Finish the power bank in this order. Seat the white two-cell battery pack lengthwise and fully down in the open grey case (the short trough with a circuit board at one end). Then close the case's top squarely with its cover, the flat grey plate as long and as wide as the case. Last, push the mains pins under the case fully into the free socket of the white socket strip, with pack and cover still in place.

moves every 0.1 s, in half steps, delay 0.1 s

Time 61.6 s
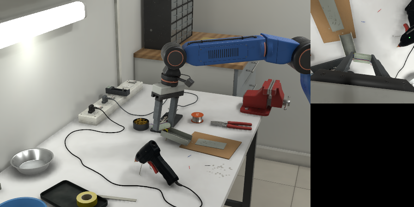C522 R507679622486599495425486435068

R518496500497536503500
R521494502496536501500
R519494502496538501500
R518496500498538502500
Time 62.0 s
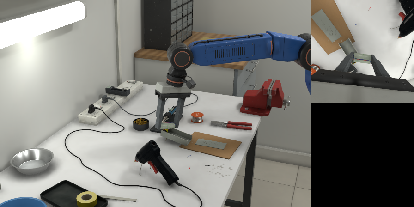C522 R510679622484599497410484459068

R518494500498538502500
R520494500497538503500
R518496500497536503500
R520494500498536502500
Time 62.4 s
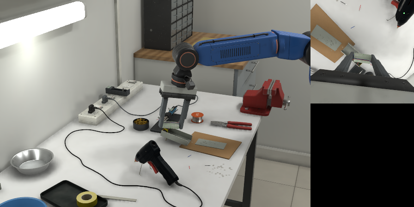C522 R514680622482598500403482487068

R520494500498538500500
R519496502496538501500
R521500502497536503500
R523504501498536502500
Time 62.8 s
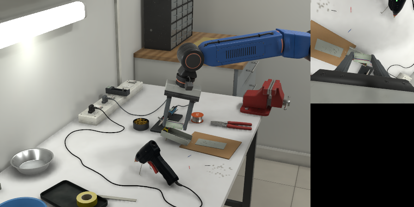C522 R518680623482598503403482514068

R525508501500536502500
R523512503500532502500
R521508502500524502500
R512502499
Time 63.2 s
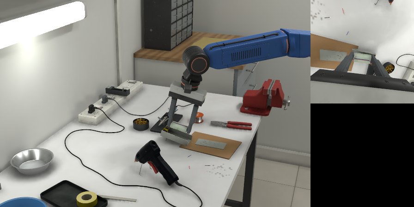C522 R522682623481598507410480538068

hold
hold
hold
R502494500500502500500
hold
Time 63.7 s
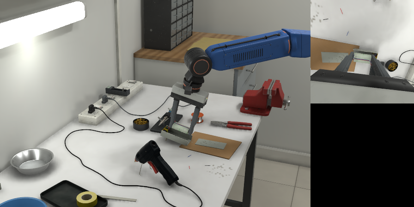C522 R523683623481598508411480540068

hold
R500516502502500502500
R499534504
R497538505
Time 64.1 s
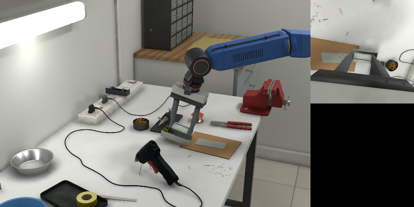C522 R523686624481598509411479541068

R495530503
R497524503
R498518500
hold
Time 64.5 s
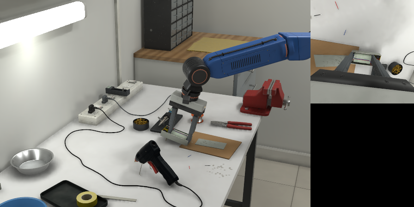C522 R521693625481598509411479541068

R502500500
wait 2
R502498500500500500510
R502498500500500500504
hold
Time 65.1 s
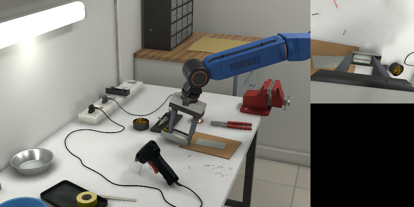C522 R521693625481598509411479541068

hold
hold
hold
R502484500
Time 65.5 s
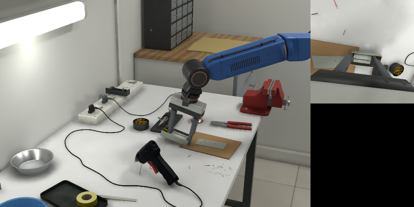C522 R521694625481598509411479541072

R504464499
R501458504
R489468515
R483484518500500500540
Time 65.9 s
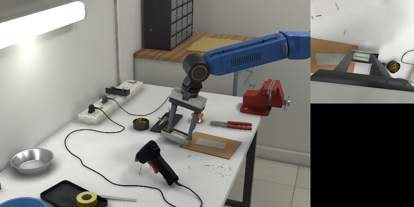C522 R521688626481598509411479541072

R490492510500500500540
R500494502500500500540
R504494499500500500540
R502494500502500500523
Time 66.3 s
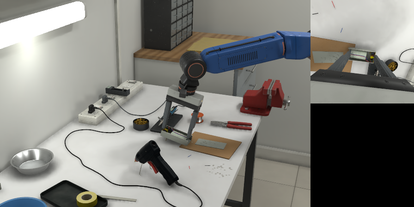C522 R519687628481598508411480541112

R502496500
R502502500
R500510500
R498516500
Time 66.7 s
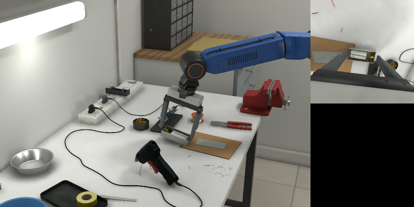C522 R519688628482598509411480541116

R498514500
R500508500
R500502500
hold
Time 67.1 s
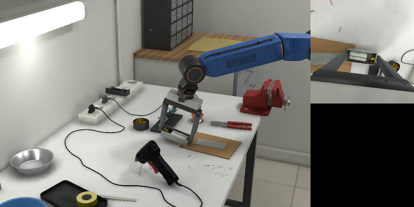C522 R518691628482598509411480541116

R502496500500500502495
hold
hold
hold
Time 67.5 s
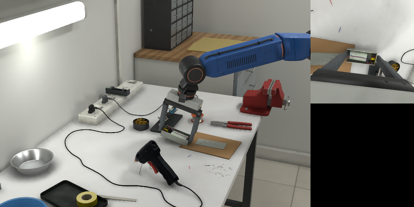C522 R518691628481598509411479541111

R502494500500500500495
hold
R502496500500500500495
hold
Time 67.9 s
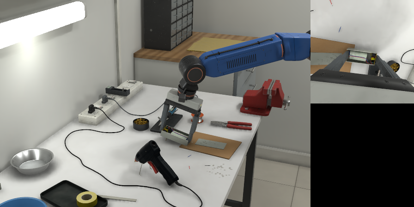C522 R518691628481598509411479541101

R502496498500500500495
hold
R502496500500500500506
hold
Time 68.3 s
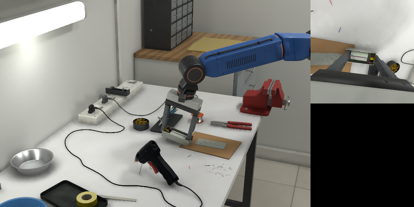C522 R518691628481598509411479541097

hold
hold
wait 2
R505474497
R509452494500498500500
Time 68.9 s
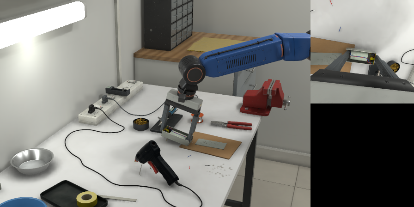C522 R518690628481598509411479541103

R513438493500488498500
R513438493499474496495
R517456494499466496500
R522480495499464496500
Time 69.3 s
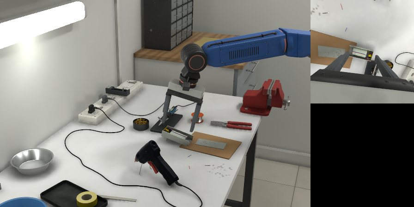C522 R521679627482598506405481526100

R525496495501462496495
R525500495501462496495
R527502492501462494495
R527502494501462494495
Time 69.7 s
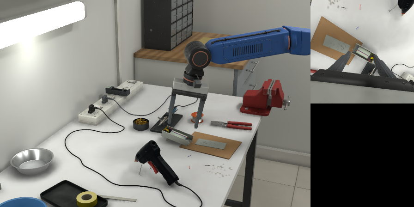C522 R526679626485599501401485498090

R527502494501464496495
R527502494501464496495
R527502494503462493495
R525502495503462493495
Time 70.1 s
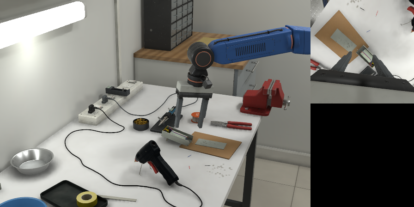C522 R531680625489599499405489471080

R525502495501462496495
R528502496501464496495
R528502496501464494495
R527502494501462494495
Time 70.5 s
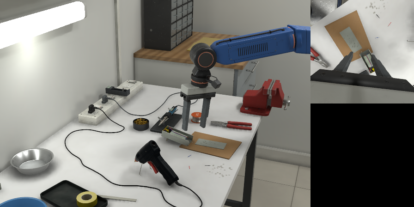C522 R537682624493600497416492446070

R525504495503462495496
R528506496503462495500
R528508496503462495500
R526508497503464497500
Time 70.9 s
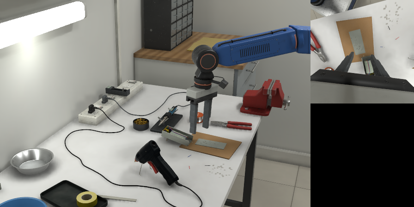C522 R542684623497600497435496424066

R526508497503464497500
R526510497505464497500
R522508497503470497500
R518506498502476498500
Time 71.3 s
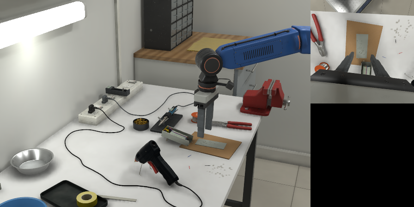C522 R547686623499600500457500410066

hold
R504498499502496500500
hold
hold
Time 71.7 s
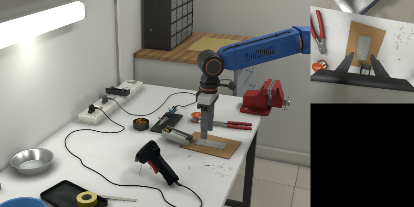C522 R548687623500600501462501407066

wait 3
R503516497
R503534497498502500500
R502538498
R502530500
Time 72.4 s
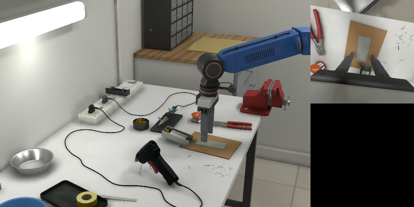C522 R548692623500600500461500408066

R502520500
R502514500
hold
R502500498
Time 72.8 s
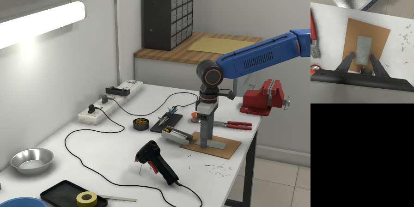C522 R548697623500600500461500408066

R502500498500500502497
hold
hold
hold
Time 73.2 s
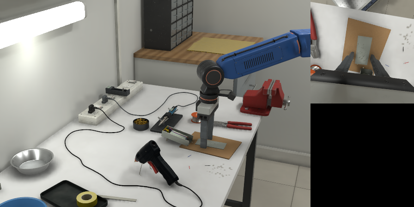C522 R548697623500600500461500408066

R502500498500500500497
hold
R502500500500500500497
hold
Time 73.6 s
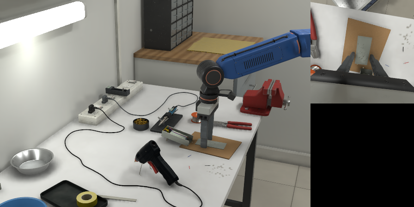C522 R548697622500600500461500408058

R502500500500500500497
hold
R502500498500500502497
hold
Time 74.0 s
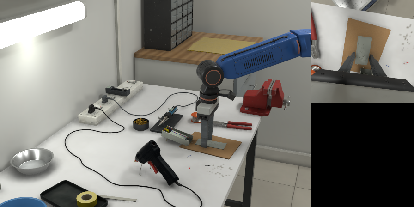C522 R548697623500600500461500408053

R502500498500500500497
hold
R500500500500500500497
hold
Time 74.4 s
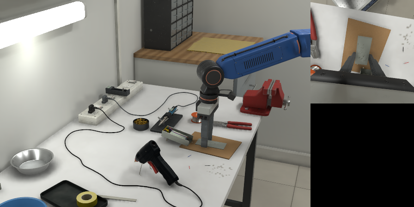C522 R548697623500600500461500408051

R502500500500500500497
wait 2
R500478498500500502497
R494454499501500506500
R484434499504500509500
R473434500505502513500
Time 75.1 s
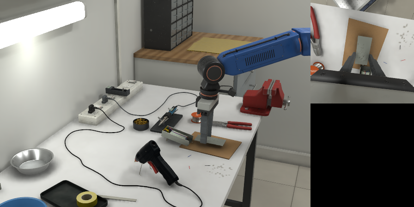C522 R546689623496600501461500408051

R454450497508504517500
R440470496508504521500
R446486497508502517500
R463490498507502513500
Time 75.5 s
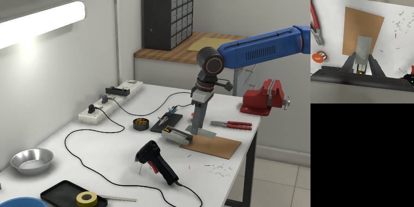C522 R535682622484599507459500409051

R482492500
R496494499501500504500
hold
hold
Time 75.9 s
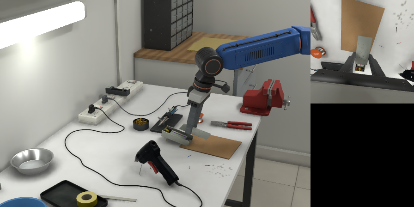C522 R533682622481598508459500409051

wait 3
R482498510
R459500519
R444504526
R444504526
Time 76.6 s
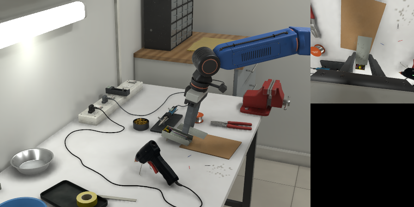C522 R527683625481598508459500409051

R452506523
R463510518
R480512510502500500500
R493512504
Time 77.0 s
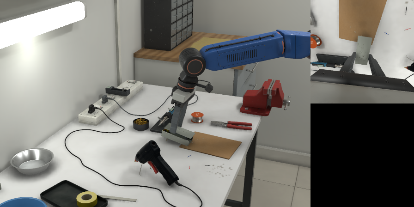C522 R517685629481598508459500409051

hold
hold
hold
R502498498500500500512
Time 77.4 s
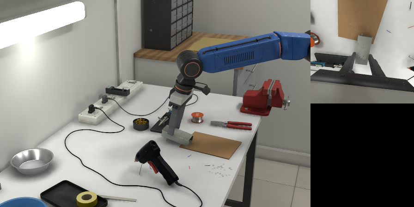C522 R516687630482598509458500409051

hold
hold
hold
hold
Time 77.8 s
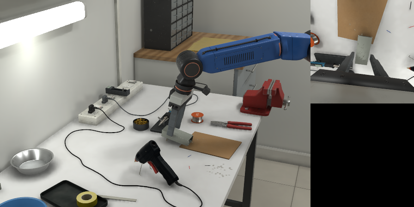C522 R516687629482598509458500409063

hold
R500496502504500507500
R497498503508500521500
R493500504512500530500
R493500504515500534500
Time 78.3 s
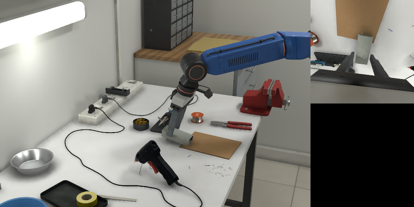C522 R515688630470594514458500409063

R491500504518500535500
R491498504518500537500
R491500506516500536500
R493500504516500536500
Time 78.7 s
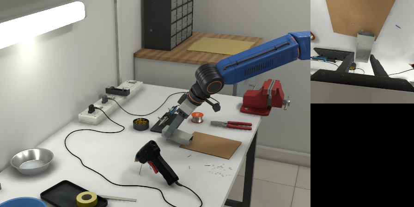C522 R513689631447581525458500409063

R493498504518500535500
R493496504518500535500
R494496501516500536500
R495496503516500537500
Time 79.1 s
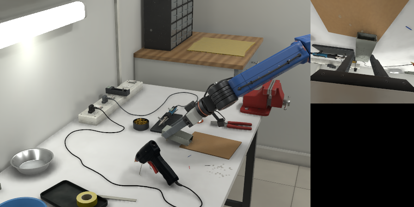C522 R511689632429562533458500409063

R494496501515500534500
R496494501514500526500
R498494500508500519500
R500494500
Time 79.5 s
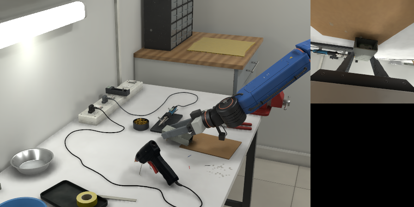C522 R510690633418544538458500409063

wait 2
R502496500500500500460
R502496500500500500460
R502496500500500500460
hold
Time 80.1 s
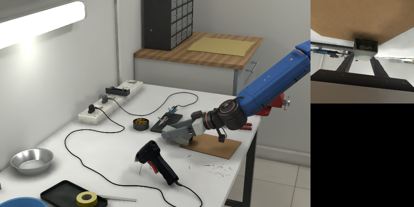C522 R510690633418543538458500409061

R502494498500500500460
R502494498500500500490
R502494500500500500490
R502496500502500500490
hold
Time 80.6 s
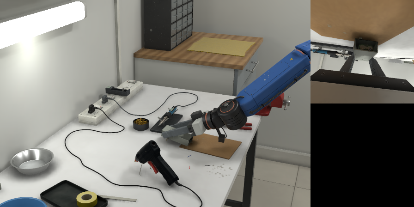C522 R510689633418543538458500409051

hold
hold
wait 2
R498486502494502489500
R495474505487502476500
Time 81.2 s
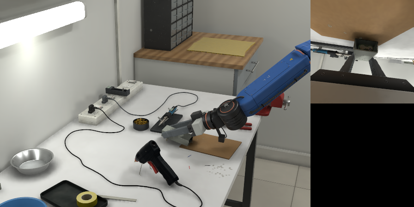C522 R510689633419544538458501409051

R493464506485500468500
R493460506485498468500
R491454506485500468500
R492446512483500467500
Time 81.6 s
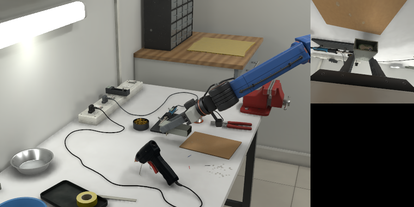C522 R507683634431564533458500409051

R488446523483500467500
R484448540485498468500
R479462564492498479500
R474478589496498491500
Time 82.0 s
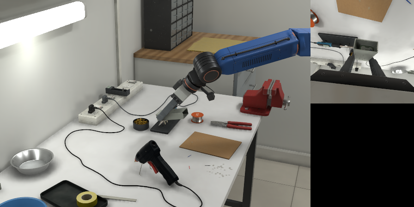C522 R504672641448582524458500409051

R473490604
R472492608
R472492608
R472492608503500503500
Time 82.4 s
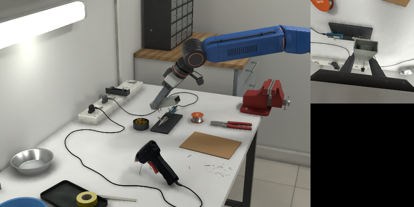C522 R497671663450584522459500409051

R472492608504498507500
R472492610504500511500
R472492610507500515500
R474494610510500516500
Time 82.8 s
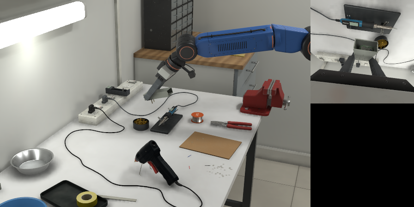C522 R490670687445580524460499409051

R474496610510500518500
R474496610510500518500
R474494610508498521500
R474492610508498521500
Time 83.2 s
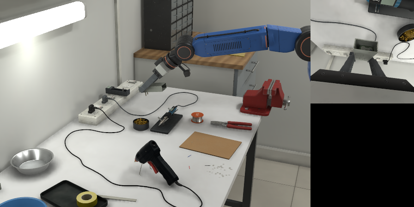C522 R484671711435571528461500408051

R470496600508500517500
R463500586507500513500
R458504570506500509500
R456506562503500505500
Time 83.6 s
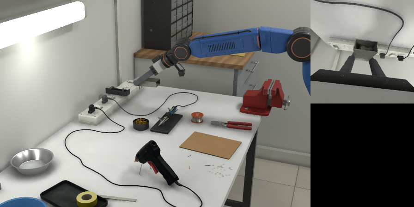C522 R476671731428562530461500408051

R454508551
R451508547
R457506540
R467504529
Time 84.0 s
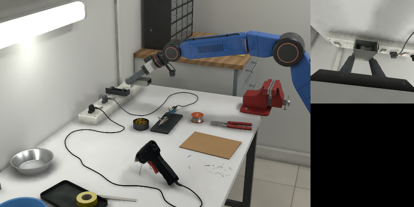C522 R465675743427561530461500408051

R481498516
hold
hold
hold
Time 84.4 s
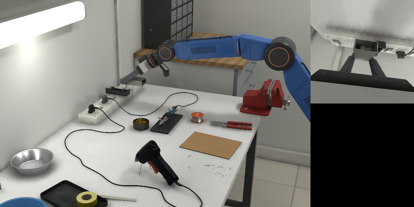C522 R462675746427561531461500408051

hold
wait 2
R502496520
R503498542
R503500554500500502500
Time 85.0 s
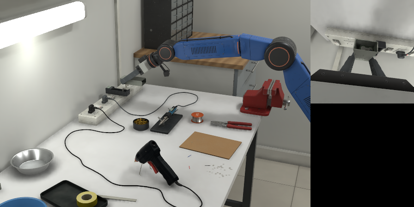C522 R462676749427561531461500408051

R503496554
R503498553500502502500
R502500547
R502504528
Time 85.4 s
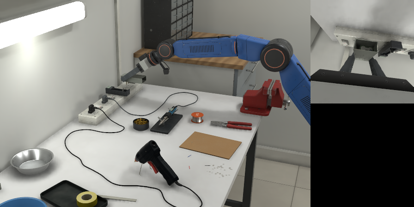C522 R462677760426560531461500408051

R502512512
R502514502
R502510500
R502508500
